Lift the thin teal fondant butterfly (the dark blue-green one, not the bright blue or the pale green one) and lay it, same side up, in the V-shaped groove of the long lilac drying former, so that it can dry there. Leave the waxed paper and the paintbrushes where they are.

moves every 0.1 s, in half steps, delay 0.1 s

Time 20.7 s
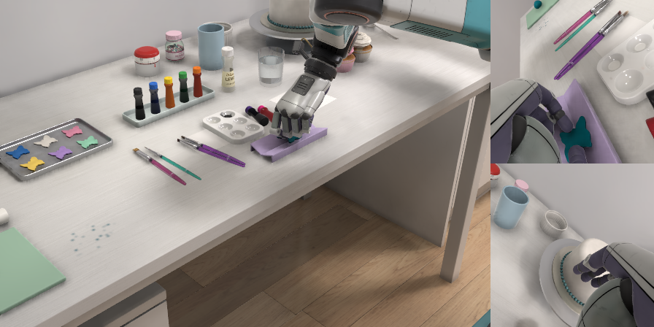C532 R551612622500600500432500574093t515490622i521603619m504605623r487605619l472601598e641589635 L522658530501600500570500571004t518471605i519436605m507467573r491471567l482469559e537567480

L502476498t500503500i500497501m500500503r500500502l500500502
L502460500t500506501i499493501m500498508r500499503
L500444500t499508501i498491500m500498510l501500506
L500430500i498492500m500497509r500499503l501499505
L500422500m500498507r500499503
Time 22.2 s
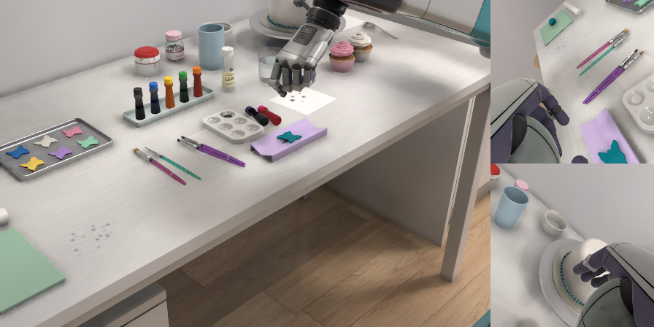C532 R551612622500600500432500574093t515490622i521603619m504605623r487605619l472601598e641589635 L522633530501600500570499571020t517480606i517425605m507464586r491468578l482468570e542559471

hold
hold
hold
hold
hold
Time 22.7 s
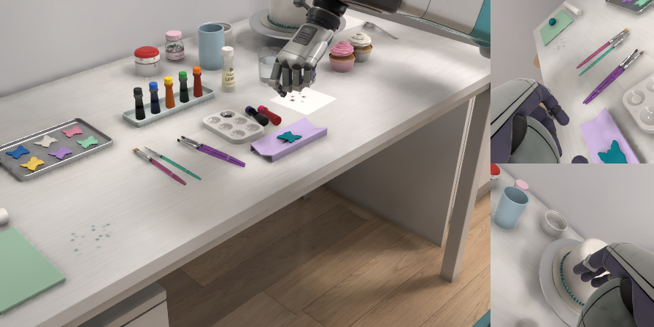C532 R551612622500600500432500574093t515490622i521603619m504605623r487605619l472601598e641589635 L522633530501600500570499571020t517480606i517425605m507464586r491468578l482468570e542559471

done
